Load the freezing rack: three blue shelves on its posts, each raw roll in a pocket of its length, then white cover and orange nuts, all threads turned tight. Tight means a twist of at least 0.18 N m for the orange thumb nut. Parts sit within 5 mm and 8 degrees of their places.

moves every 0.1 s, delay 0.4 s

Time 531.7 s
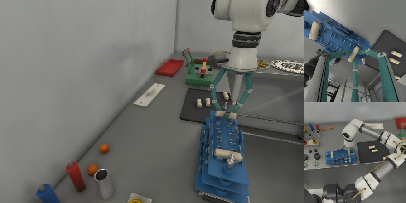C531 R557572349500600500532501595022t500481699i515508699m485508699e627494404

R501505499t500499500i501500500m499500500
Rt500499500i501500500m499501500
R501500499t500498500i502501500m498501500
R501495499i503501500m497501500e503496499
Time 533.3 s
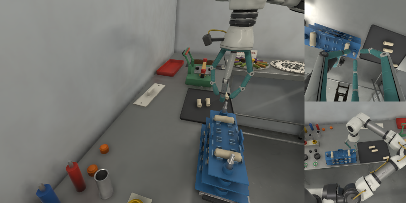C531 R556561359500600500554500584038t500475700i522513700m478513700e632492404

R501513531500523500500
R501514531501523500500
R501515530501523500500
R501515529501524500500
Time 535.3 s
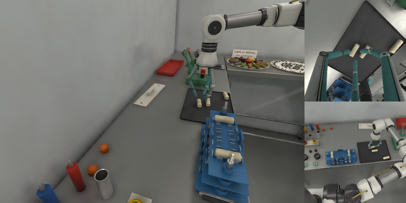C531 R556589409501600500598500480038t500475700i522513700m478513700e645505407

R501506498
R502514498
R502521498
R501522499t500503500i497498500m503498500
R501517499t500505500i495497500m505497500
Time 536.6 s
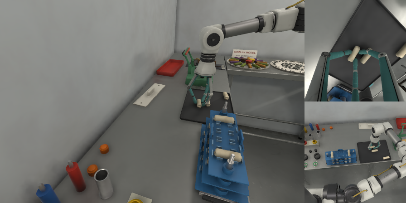C531 R557599409500600501598500480026t500480700i516510700m484510700e644508408

R501459495500496500500i496496499m504497499e505488499
R500451489500491500500
R500451482500485500500
R499456476500480500500
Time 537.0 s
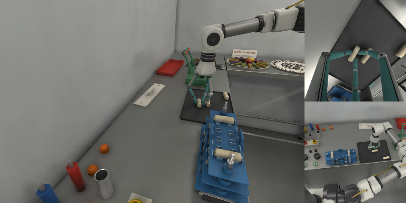C531 R556598408500600500598500480022t500481699i514509699m486509699e644507408

R498462472500477500500
R499467468500476500500
R498470464500476499500
R498474461500476499500
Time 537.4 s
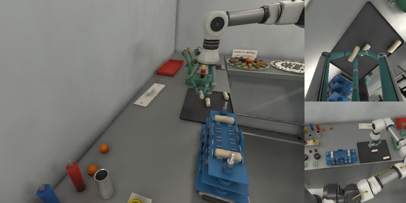C531 R557582405500600500600500491020t500482699i513509699m487509699e646502407

R498476460500476499500e491489498
R498479459500476500500e492490498
R498481458499476500500e490488497
R498483457499476500500
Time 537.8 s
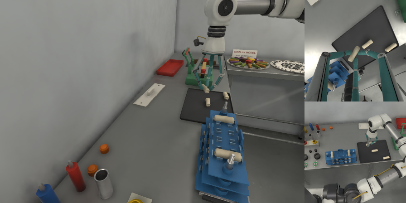C531 R556572396500600501599500515020t500482699i513509699m487509699e645500407

R498485456499476500500
R498486456500476500500
R498487455500476500500
R498489455500476500500
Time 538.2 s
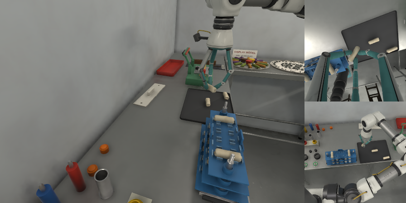C531 R556565383500600501591500542020t500482699i513509699m487509699e641496406

R498491455500477500500m502496499
R498494455500477500500e480491495
R498497454499477500500e478492494
R498504455499476499500e477493494
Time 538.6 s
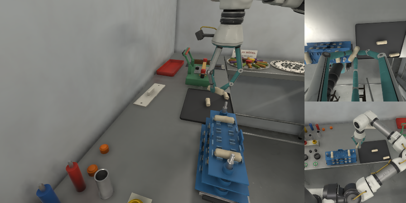C531 R555561369500600501576500566020t500482699i513509699m487509699e636492404

R498512456499477499500
R498524464500481500500
R499532473500487500500
R500532484
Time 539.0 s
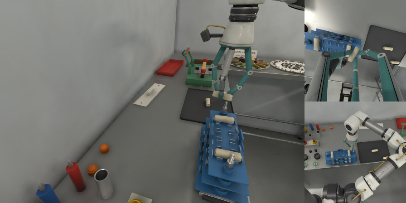C531 R554559354500600501555499583020t500482699i513509699m487508699e628489402

R500525493499497500500
R500514497
hold
R501500499500500501500
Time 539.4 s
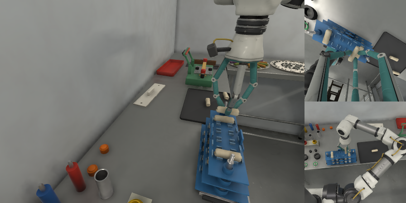C531 R554565342500600501534499594020t500482699i513509699m487508699e620488400

R501499499
hold
hold
R500502498500499500500
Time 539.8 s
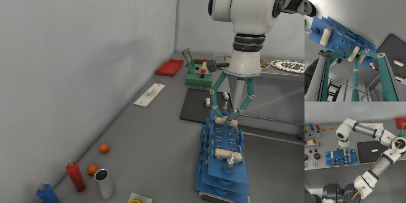C531 R554572340501600500532500595020t500482699i513509699m487508699e618491400

R500505498500497500500
R500508498
R500509498t500504499i498497499m502498499
R500507498t500501500i499499500m501499500
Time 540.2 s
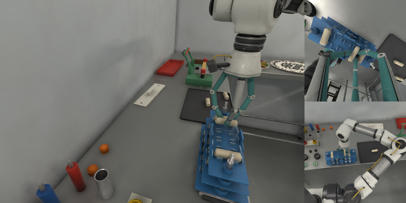C531 R554572340500600500532500595020t500482699i513509699m487508699e618492401

R500505498t500499500i501500500m499500500
R501502499t500499500i501501500m499501500
R501500500t500498500i502501500m498501500
R501495500i503501500m497501500e504497500
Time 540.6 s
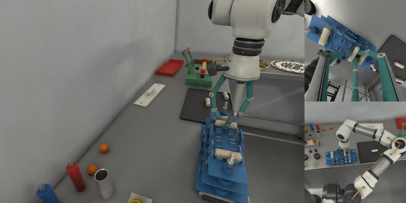C531 R554575340500600500529500596020t500482699i513509699m487509699e618493401

R501487500t500495500i508504501m492504501
R502472501500501500500t500495500i509504501m492504501
R505460505501503499500t500497500i506502501
R510457517501509499500m498500500
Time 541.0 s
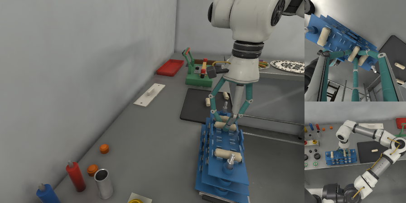C531 R554576340500600500529500596022t500479700i513509699m487509698e617493401

R516463529501514498500
R521476539501520498500e541501508
R523488544501522498500
R524498545502524497500
